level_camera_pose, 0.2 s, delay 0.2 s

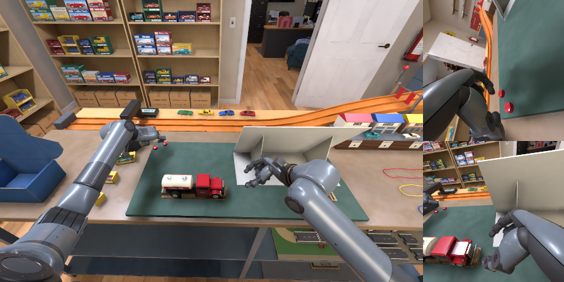R 128 474 370, -67 74 5, 21 11 97, 25, tips 17 18 124, 26 75 125, 6 44 75, -13 40 66. L -281 557 649, -8 86 51, -91 15 -39, 22, tips 17 -20 108, 26 -72 109, 6 -44 75, -13 -40 66. Base. Camera 617, 0 65 76, 100 0 0
R532618342433574505521511597025t500500500i500500500m500500500r500500500 L430639412492586551409515461022t500500500i500500500m500500500r500500500 B500500500

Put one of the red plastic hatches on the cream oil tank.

Ri501500500 L429642415494585553408515465023t500501500r500500501
